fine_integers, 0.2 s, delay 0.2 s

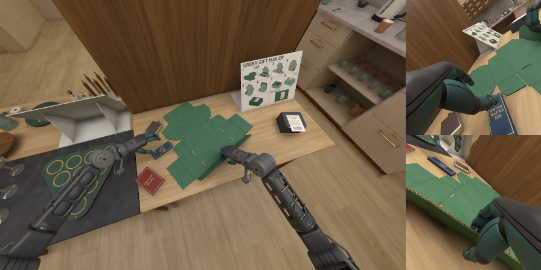R 472 -121 827, 12 12 -99, 71 68 17, 28, tips 15 26 124, 21 69 125, 4 69 125, -12 69 121. L 530 266 864, 30 -27 -91, -66 63 -41, 47, tips 51 -37 121, 23 -101 124, 4 -98 129, -13 -86 123. Base. Head 0 60. Camera 227 0 1505, 50 0 -87, 0 -100 0
47230,-12118,82716,12024,28286,2439,2787,1538,2571,12425,2111,6853,12542,399,6863,12542,-1221,6871,12147,52959,26645,86400,-11521,26766,-5662,4677,5053,-3737,12076,2280,-10055,12359,376,-9773,12857,-1330,-8625,12314,0,0,0,-2,10471

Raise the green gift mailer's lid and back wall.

47231,-12129,82711,12025,28286,2438,2789,1555,2542,12455,2113,6835,12539,396,6829,12470,-1218,6877,12144,52963,26640,86402,-11519,26766,-5665,2541,5669,-10346,7367,2642,-14288,9708,394,-14981,10627,-1725,-14372,9911,-1,2,1,-16,10470
